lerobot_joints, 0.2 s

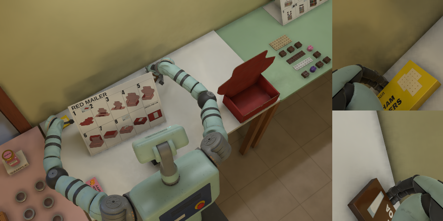R joints 66 45 -38 54 75 -59 -4, 727 -326 794, 13 -24 -96, 87 49 0, 53, tips 13 8 105, 18 73 106, 3 74 105. L joints 79 46 -67 55 75 -56 53, 732 265 793, 0 0 -100, -100 -6 0, 53, tips 13 -9 104, 18 -75 106, 3 -75 105. Torso joints 173. Base. Camera -267 228 2404, 41 -26 -87, -55 -83 -1
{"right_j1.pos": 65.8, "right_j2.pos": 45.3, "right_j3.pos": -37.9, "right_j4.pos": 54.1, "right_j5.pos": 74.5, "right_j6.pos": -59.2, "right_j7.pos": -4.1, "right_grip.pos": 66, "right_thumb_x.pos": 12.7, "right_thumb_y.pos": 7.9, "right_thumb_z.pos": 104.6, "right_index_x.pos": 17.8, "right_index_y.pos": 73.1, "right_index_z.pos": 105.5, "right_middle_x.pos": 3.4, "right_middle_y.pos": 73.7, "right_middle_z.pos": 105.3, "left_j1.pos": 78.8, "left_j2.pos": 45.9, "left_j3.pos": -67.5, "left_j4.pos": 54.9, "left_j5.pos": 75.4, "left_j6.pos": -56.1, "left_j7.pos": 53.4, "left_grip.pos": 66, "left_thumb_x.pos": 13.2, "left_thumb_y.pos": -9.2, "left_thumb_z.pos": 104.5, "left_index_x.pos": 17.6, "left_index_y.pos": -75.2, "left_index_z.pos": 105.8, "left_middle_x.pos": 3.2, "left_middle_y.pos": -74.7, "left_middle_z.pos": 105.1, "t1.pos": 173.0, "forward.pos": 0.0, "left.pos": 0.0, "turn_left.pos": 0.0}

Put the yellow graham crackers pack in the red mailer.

{"right_j1.pos": 65.9, "right_j2.pos": 45.2, "right_j3.pos": -37.9, "right_j4.pos": 53.9, "right_j5.pos": 74.5, "right_j6.pos": -59.2, "right_j7.pos": -4.2, "right_grip.pos": 47, "right_thumb_x.pos": 13.6, "right_thumb_y.pos": 25.2, "right_thumb_z.pos": 102.7, "right_index_x.pos": 17.7, "right_index_y.pos": 60.3, "right_index_z.pos": 105.1, "right_middle_x.pos": 3.4, "right_middle_y.pos": 67.9, "right_middle_z.pos": 104.5, "left_j1.pos": 78.9, "left_j2.pos": 45.9, "left_j3.pos": -67.5, "left_j4.pos": 55.1, "left_j5.pos": 75.3, "left_j6.pos": -56.2, "left_j7.pos": 53.5, "left_grip.pos": 47, "left_thumb_x.pos": 13.1, "left_thumb_y.pos": -25.0, "left_thumb_z.pos": 102.4, "left_index_x.pos": 17.6, "left_index_y.pos": -66.3, "left_index_z.pos": 105.8, "left_middle_x.pos": 3.2, "left_middle_y.pos": -64.8, "left_middle_z.pos": 104.1, "t1.pos": 173.0, "forward.pos": 0.0, "left.pos": 0.0, "turn_left.pos": 0.0}
